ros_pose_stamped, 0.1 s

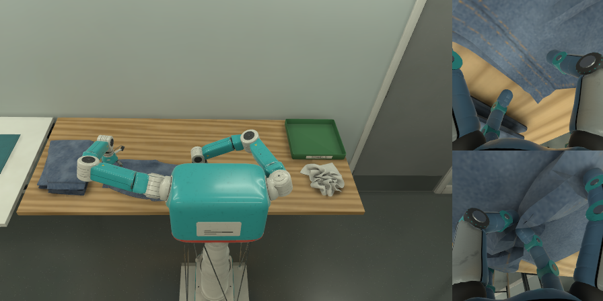R 338 27 44, 0 -35 -94, 0 -94 35, 0, tips 0 -22 122, 75 0 122, 0 -8 116, -76 0 122. L 393 579 65, 0 0 -100, 0 -100 0, 57, tips 0 35 123, 95 0 109, 0 -35 124, -96 0 109. Base. Camera -1010 53 1643, 70 -5 -71, -3 -100 4
right_pose: {position: {x: 0.3379, y: 0.0274, z: 0.0436}, orientation: {x: 0.984, y: 0.002, z: 0.000, w: 0.178}}
right_gripper: {position: 0.0004}
right_thumb: {thumb_x: 0.0000, thumb_y: -0.0220, thumb_z: 0.1217}
right_index: {index_x: 0.0746, index_y: 0.0000, index_z: 0.1219}
right_middle: {middle_x: 0.0000, middle_y: -0.0081, middle_z: 0.1157}
right_ring: {ring_x: -0.0756, ring_y: 0.0000, ring_z: 0.1218}
left_pose: {position: {x: 0.3928, y: 0.5791, z: 0.0654}, orientation: {x: -1.000, y: 0.000, z: 0.001, w: 0.000}}
left_gripper: {position: 0.0573}
left_thumb: {thumb_x: 0.0000, thumb_y: 0.0353, thumb_z: 0.1230}
left_index: {index_x: 0.0954, index_y: 0.0000, index_z: 0.1094}
left_middle: {middle_x: 0.0000, middle_y: -0.0354, middle_z: 0.1235}
left_ring: {ring_x: -0.0957, ring_y: 0.0000, ring_z: 0.1087}
base: {forward: 0.0000, left: 0.0000, turn_left: 0.000}

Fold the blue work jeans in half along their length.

right_pose: {position: {x: 0.3377, y: 0.0287, z: 0.0433}, orientation: {x: 0.985, y: -0.002, z: 0.000, w: 0.173}}
right_gripper: {position: 0.0000}
right_thumb: {thumb_x: 0.0000, thumb_y: 0.0065, thumb_z: 0.1031}
right_index: {index_x: 0.0747, index_y: 0.0000, index_z: 0.1218}
right_middle: {middle_x: 0.0000, middle_y: -0.0337, middle_z: 0.0853}
right_ring: {ring_x: -0.0759, ring_y: 0.0000, ring_z: 0.1213}
left_pose: {position: {x: 0.3927, y: 0.5790, z: 0.0655}, orientation: {x: -1.000, y: 0.000, z: 0.001, w: 0.000}}
left_thumb: {thumb_x: 0.0000, thumb_y: 0.0346, thumb_z: 0.1230}
left_index: {index_x: 0.0966, index_y: 0.0000, index_z: 0.1086}
left_middle: {middle_x: 0.0000, middle_y: -0.0346, middle_z: 0.1234}
left_ring: {ring_x: -0.0959, ring_y: 0.0000, ring_z: 0.1085}
base: {forward: 0.0002, left: 0.0000, turn_left: 0.000}
